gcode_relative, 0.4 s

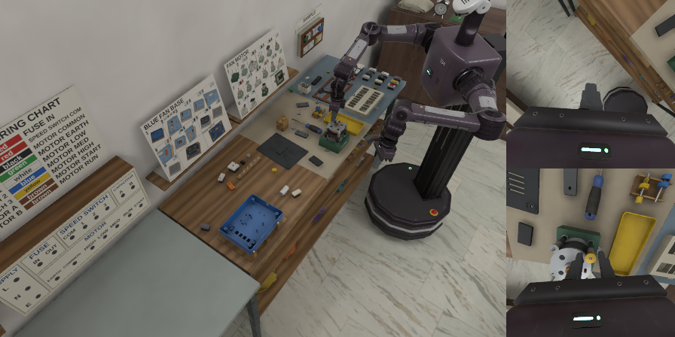R 569 -61 145, 1 0 -100, -47 -88 -1, 29. L 512 375 237, 20 6 -98, -7 -99 -8, 0. Base. Camera 1080 1348 1440, -3 -65 -76, -99 11 -6

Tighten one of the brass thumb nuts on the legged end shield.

T1 G91 G1 X-0.9 Y1.8 Z-1.5 A-0.1 B0.3 C42.0 S28.7
